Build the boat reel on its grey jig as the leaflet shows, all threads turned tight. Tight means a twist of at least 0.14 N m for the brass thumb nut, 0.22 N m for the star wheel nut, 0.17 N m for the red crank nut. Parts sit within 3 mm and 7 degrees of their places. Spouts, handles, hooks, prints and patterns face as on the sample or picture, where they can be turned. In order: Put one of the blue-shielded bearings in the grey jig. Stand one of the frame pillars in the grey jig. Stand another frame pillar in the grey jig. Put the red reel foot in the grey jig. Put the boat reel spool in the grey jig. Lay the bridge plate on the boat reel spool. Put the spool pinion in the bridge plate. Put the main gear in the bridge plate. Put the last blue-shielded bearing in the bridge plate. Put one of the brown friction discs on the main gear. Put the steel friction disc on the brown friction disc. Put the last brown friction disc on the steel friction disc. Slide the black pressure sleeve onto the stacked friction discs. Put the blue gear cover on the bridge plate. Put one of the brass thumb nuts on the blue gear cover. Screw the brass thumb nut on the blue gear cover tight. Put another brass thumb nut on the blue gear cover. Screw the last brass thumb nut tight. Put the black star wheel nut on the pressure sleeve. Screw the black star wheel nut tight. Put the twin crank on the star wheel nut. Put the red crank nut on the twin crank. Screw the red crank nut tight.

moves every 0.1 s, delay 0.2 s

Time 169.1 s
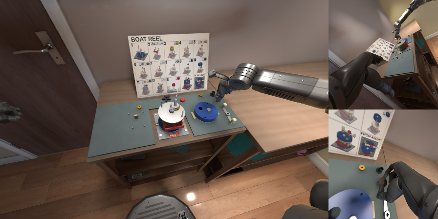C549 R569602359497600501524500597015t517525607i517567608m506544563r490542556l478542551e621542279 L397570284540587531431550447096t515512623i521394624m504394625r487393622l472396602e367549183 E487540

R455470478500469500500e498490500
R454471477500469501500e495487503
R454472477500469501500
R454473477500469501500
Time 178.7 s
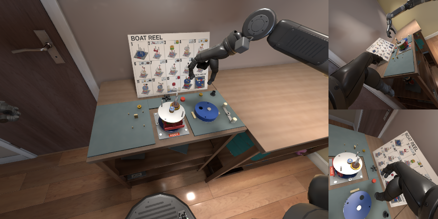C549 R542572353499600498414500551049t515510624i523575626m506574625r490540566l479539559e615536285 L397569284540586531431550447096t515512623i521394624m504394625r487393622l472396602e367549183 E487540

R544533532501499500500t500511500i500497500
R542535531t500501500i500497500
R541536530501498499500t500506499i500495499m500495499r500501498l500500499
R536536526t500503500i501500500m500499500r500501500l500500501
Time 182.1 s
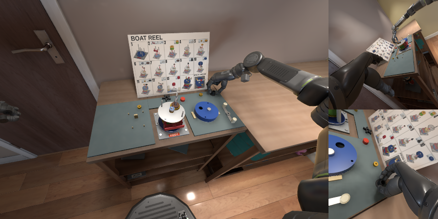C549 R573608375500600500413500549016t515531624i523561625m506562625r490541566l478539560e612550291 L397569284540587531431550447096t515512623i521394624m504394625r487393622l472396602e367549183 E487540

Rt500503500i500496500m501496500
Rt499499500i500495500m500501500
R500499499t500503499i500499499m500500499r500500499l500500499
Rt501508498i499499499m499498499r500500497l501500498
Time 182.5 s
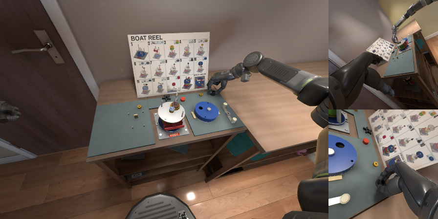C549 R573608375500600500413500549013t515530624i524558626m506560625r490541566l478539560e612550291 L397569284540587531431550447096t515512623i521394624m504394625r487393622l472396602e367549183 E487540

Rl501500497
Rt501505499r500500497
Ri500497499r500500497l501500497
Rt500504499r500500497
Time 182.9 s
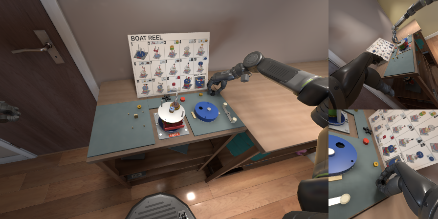C549 R573608375500600500413500549012t516533624i523560625m506560625r490541563l479539557e612550291 L397569284540587531431550447096t515512623i521394624m504394625r487393622l472396602e367549183 E487540

Rt500505499i500496499m500497499r500500497l500500498
Rl500501498
Rr499501498
R500496499t500507498
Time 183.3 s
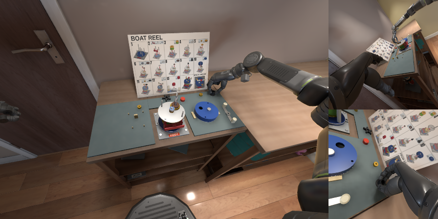C549 R573608375500600500413500549011t516532624i524559625m506560625r491540560l479539554e612550291 L397569284540587531431550447096t515512623i521394624m504394625r487393622l472396602e367549183 E487540

R500490499m500497499l500501499
R497483497500499500500r500501499
R492478494i499496499r500501498l500501499
R483474487500498500500m500496499l500501499
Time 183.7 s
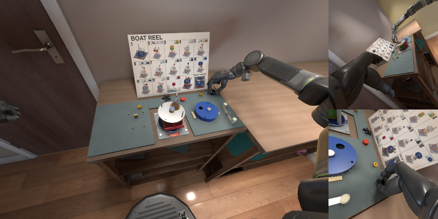C549 R572604375500600500412500548011t515533624i524559625m506560625r490542558l479541553e612549291 L397569284540587531431550447096t515512623i521394624m504394625r487393622l472396602e367549183 E487540

R474469479500497500500r500501499
R466467473500496500500t500507498r500501499l500500499e507485491
R462468471500496500500e504484494
R459469469499496500500t501508498m500496498e503485494
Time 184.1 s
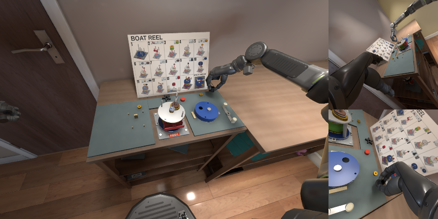C549 R563595368500600500411500545011t515533624i524558625m506559625r490542557l478542552e614545288 L397569284540587531431550447096t515512623i521394624m504394625r487393622l472396602e367549183 E487540

R459471469499496500500e500488498
R458471468500495500500e499489499
R458472469500495501500e498488501
R458472468500496501500e495487502
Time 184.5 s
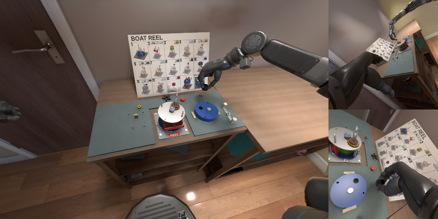C549 R548583357501600500408501540011t516533624i524558625m506559625r490543556l478541551e615540287 L397569284540587531431550447096t515512623i521394624m504394625r487393622l472396602e367549183 E487540

R458474468499496500500e492486505
R457474467499496500500e488485508
R457476467499496500500e487483508
R459479469500496501500
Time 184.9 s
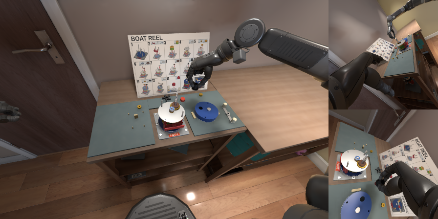C549 R531573345500600500406500535011t516533624i524558625m506559625r490543556l478541551e612535288 L397569284540586531431550447096t515512623i521394624m504394625r487393622l472396602e367549183 E487540

R462483471500496501500
R472492477500497500500
R481499485500498500500
R491503493
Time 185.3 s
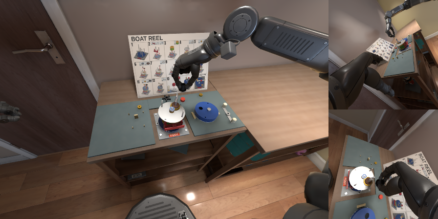C549 R516567334500600500405500530011t516533624i524559625m506559625r490543556l478541551e607530292 L397569284540586531431550447096t515512623i521394624m504394625r487393622l472396602e367549183 E487540

R497503497
hold
R501500499
hold
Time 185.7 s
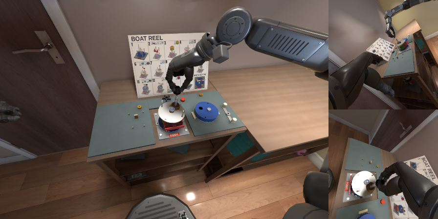C549 R513568332500600500405500530011t516533624i524559625m506559625r490543556l478541551e606529292 L397569284540586531431550447096t515512623i521394624m504394625r487393622l472396602e367549183 E487540

hold
hold
hold
Rt499508498l500501499
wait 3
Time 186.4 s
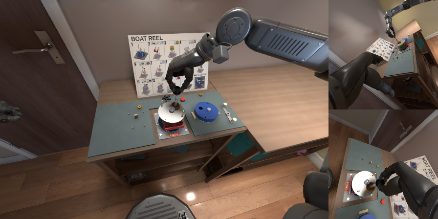C549 R513569332500600500405500530011t515533624i524558625m506559625r490543556l478542551e606530292 L397569284540586531431550447096t515512623i521394624m504394625r487393622l472396602e367549183 E487540

R502501500
R503502499499500501500
R503504499
R502505499
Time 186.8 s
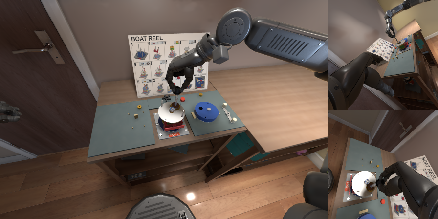C549 R514569332500600500405500530011t515533624i524558625m506559625r490543556l478542551e606530292 L397569284540586531431550447096t515512623i521394624m504394625r487393622l472396602e367549183 E487540

R501505499
R501505499
R501505499
R501505500
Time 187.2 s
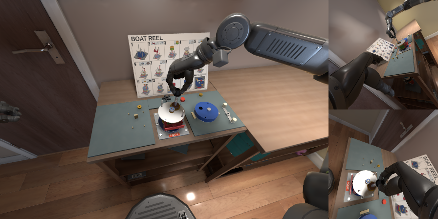C549 R514571332499600499405500530011t515533624i524558625m506559625r490543556l478542551e607531292 L397569284540586531431550447096t515512623i521394624m504394625r487393622l472396602e367549183 E487540

R501505500
R501505500e499499500
R501506499e499499500
R501505499
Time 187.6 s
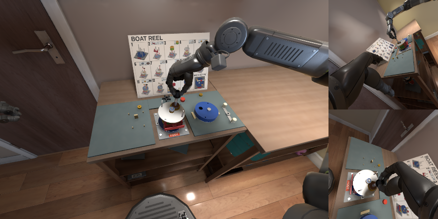C549 R514573332499600499405500530011t515533624i524558625m506559625r490543556l478542551e607532292 L397569284540586531431550447096t515512623i521394624m504394625r487393622l472396602e367549183 E487540

R501505499
R501505500t501508498i499496498r500500499
R501504500
hold
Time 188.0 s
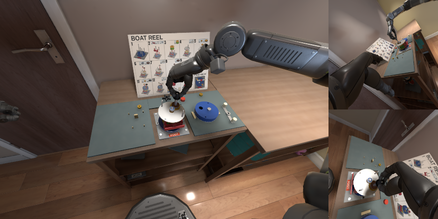C549 R514575332499600499405500530011t515533624i524558625m506559625r490543556l478542551e607532292 L397569284540586531431550447096t515512623i521394624m504394625r487393622l472396602e367549183 E487540

hold
hold
R501506499
R501512499
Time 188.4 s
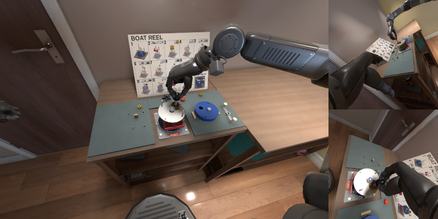C549 R514576332499600499405500530011t515533624i523558625m506559625r490543556l478542550e607532292 L397569284540586531431550447096t515512623i521394624m504394625r487393622l472396602e367549183 E487540

R501517499
R501515500
R501512500
R501509500
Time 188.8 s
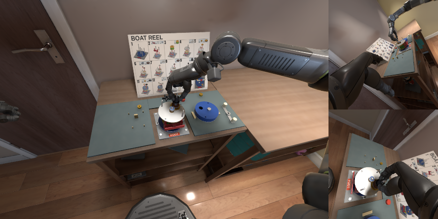C549 R514582331499600499405500530011t515533624i523558625m506559625r490543556l478542550e608534292 L397569284540586531431550447096t515512623i521394624m504394625r487393622l472396602e367549183 E487540

hold
hold
hold
hold
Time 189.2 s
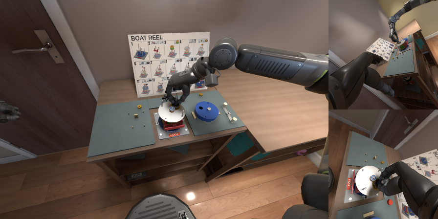C549 R514584332499600499405500530011t515533624i523558625m506559625r490543556l478542550e608535293 L397569284540586531431550447096t515512623i521394624m504394625r487393622l472396602e367549183 E487540

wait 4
Rt500505499i500498500m500497499
Rt500501500i500499500m500499500
Rt500499500i500501500m500501500
Rt500499500i500502500m500502500
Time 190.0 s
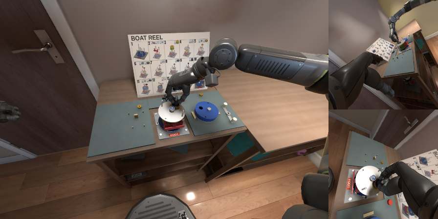C549 R514584332499600499405500530012t515532625i524559625m506559625r490543556l478542550e608535293 L397569284540586531431550447096t515512623i521394624m504394625r487393622l472396602e367549183 E487540

Rt500498500i500502500m500502500
Rt500498500i500503500m500503500
Rr500500501l500499501
Ri500502500m500502500r500499504l501498503
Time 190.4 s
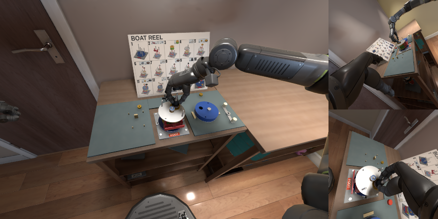C549 R514584332499600499405500530018t515529625i524562625m506562625r490543556l478542550e608535293 L397569284540586531431550447096t515512623i521394624m504394625r487393622l472396602e367549183 E487540

Ri500502500r500497505l501497504
Rm500501500r500498506l500499504
R501496499r500500504l500499503
R501485499r500500504
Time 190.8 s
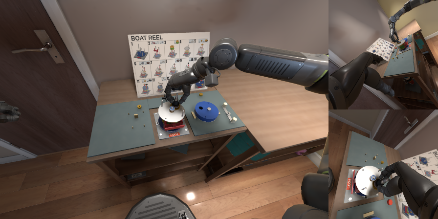C549 R514584332499600499405500530020t515529625i524564625m506564625r490540561l478539554e608535293 L397569284540586531431550447096t515512623i521394624m504394625r487393622l472396602e367549183 E487540

R501473499500499500500r500500502l501500502e497487498
R501463500r500500502
R504461500500494500500t500496500i500504500m500504500r500500502l501500502
R511469501500483500500l500500502
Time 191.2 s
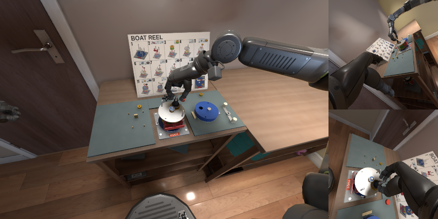C549 R514576331499600499404500529020t515529625i524564625m506564625r490540565l479539557e607531292 L397569283540586531431550447096t515512623i521394624m504394625r487393622l472396602e367549183 E487540

R520482503500472500500
R528497505500466500500l500500501
R532506506500464500500e498513506
R532513506500464500500e495510507
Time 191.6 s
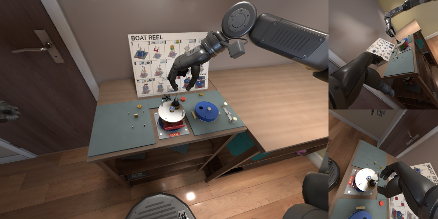C549 R520567333500600499400500499028t515525625i524568625m506568625r490540566l478539559e607533293 L397569283540586531431550447096t515512623i521394624m504394625r487393622l472396602e367549183 E487540

R531516505500464500500
R530518505501464500500
R529520505501463500500
R528521505501464500500
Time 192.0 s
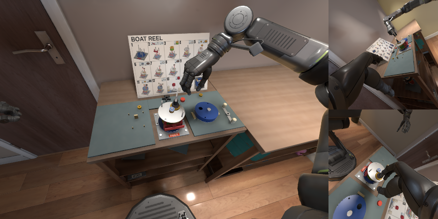C549 R532574335500600499412500453028t515525625i524568625m506568625r490540566l479539559e605539296 L397570284540586531431550447096t515512623i521394624m504394625r487393622l472396602e367549183 E487540

R527521505500464500500e486508512
R527522504500464500500e486505511
R527522504500463500500
R526523504501463500500
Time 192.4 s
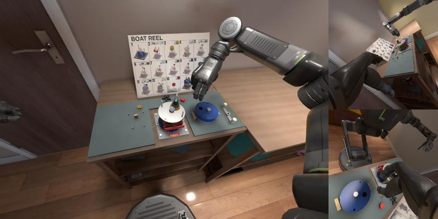C549 R544583337500600499449499414028t515525625i524568625m506568625r490540566l479539559e600542300 L397569284540587531431550447096t515512623i521394624m504394625r487393622l472396602e367549183 E487540

R525524504501464500500e489500507
R523525504501464500500e490492505
R520524503501467500500e490485504
R514522501500473500500e491490504
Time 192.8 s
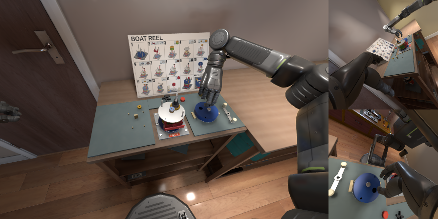C549 R552592339500600500489500401028t515525625i524568625m506568625r490540566l479539559e596542303 L397569284540587531431550447096t515512623i521394624m504394625r487393622l472396602e367549183 E487540

R508516500500482500500
R504510500500491500500
hold
hold
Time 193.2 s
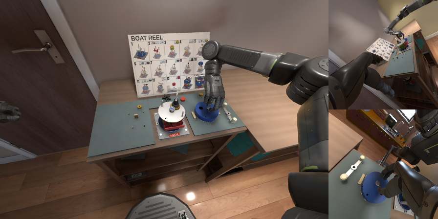C549 R556599339500600499516499401028t515525625i524568625m506568625r490540566l479539559e594540304 L397569284540586531431550447096t515512623i521394624m504394625r487393622l472396602e367549183 E487540

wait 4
R501504499
R501509499
R501512499
R501510499
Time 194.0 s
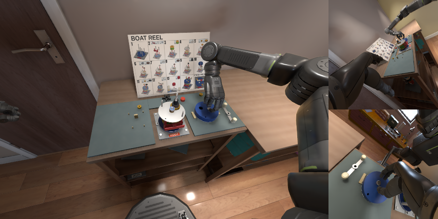C549 R556600339500600500516500401028t515525625i524568625m506568625r490540566l479539559e594541304 L397569284540586531431550447096t515512623i521394624m504394625r487393622l472396602e367549183 E487540

R501505499501500500500
hold
hold
hold
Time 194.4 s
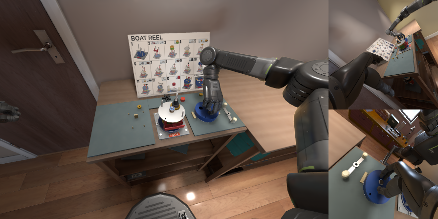C549 R556603339500600500516500401028t515525625i524568625m506568625r490540566l479539559e594542304 L397569284540586531431550447096t515512623i521394624m504394625r487393622l472396602e367549183 E487540

R501500499
Rt500504500i500498500m500497500
Rt500506500i500496500m500495500
Ri500496500m500495500
Rt500506500i500496500m500495500
Rt500506500i500496500m500495500
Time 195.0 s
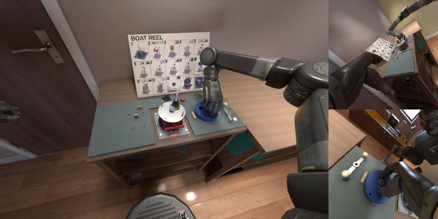C549 R556603339500600501516501401020t515529625i524565625m506564625r490540566l479539559e594542304 L397569284540586531431550447096t515512623i521394624m504394625r487393622l472396602e367549183 E487540

Rt500506500i500496500m500495500
Rt500506499i500495500m500495500
Rt500502499i500495500m500500499
Rt500506498i499499499m500498499
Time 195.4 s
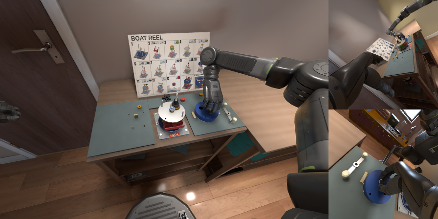C549 R556603339500600501516501401012t515533625i524561625m506559626r490540566l479539559e594542304 L397569284540586531431550447096t515512623i521394624m504394625r487393622l472396602e367549183 E487540

Rt501512497i499497499m500496498r500500498l500500498
Rt502517495i499495498m500493498r500500497l501500497
R501499499i499494498m500493497r500500497
Ri499493498r500500497l501501497
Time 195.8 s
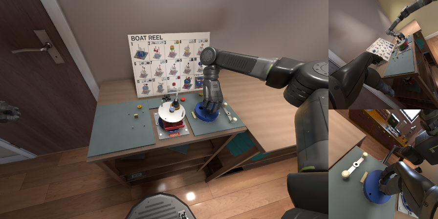C549 R556603339500600501516501401010t515534625i524560625m506559625r490540564l479539557e594542304 L397569284540586531431550447096t515512623i521394624m504394625r487393622l472396602e367549183 E487540

Rr500500497
Rr500500497l500500498
Rt501515495r500500497l500500498
hold
